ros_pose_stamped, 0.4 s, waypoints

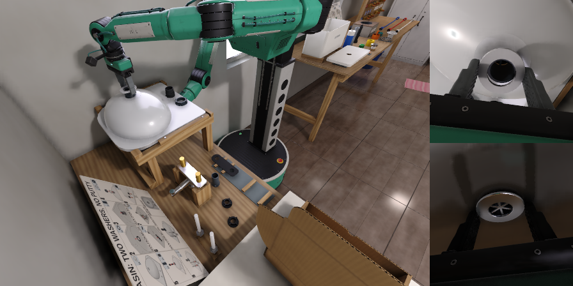R 694 -121 293, 44 6 90, 13 -99 0, 62. L 692 -121 360, 0 0 -100, 15 -99 0, 59. Base. Camera 879 667 751, -43 -56 -70, -76 65 -5
right_pose: {position: {x: 0.6938, y: -0.1213, z: 0.2928}, orientation: {x: -0.227, y: -0.015, z: -0.972, w: 0.063}}
right_gripper: {position: 0.0619}
left_pose: {position: {x: 0.6919, y: -0.1208, z: 0.3604}, orientation: {x: -0.997, y: -0.073, z: 0.000, w: 0.002}}
left_gripper: {position: 0.0587}
base: {forward: 0.0000, left: 0.0000, turn_left: 0.000}

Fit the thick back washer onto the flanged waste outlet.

right_pose: {position: {x: 0.6942, y: -0.1218, z: 0.2972}, orientation: {x: -0.225, y: -0.014, z: -0.972, w: 0.063}}
right_gripper: {position: 0.0498}
left_pose: {position: {x: 0.6903, y: -0.1188, z: 0.3613}, orientation: {x: -0.997, y: -0.073, z: 0.000, w: 0.002}}
left_gripper: {position: 0.0576}
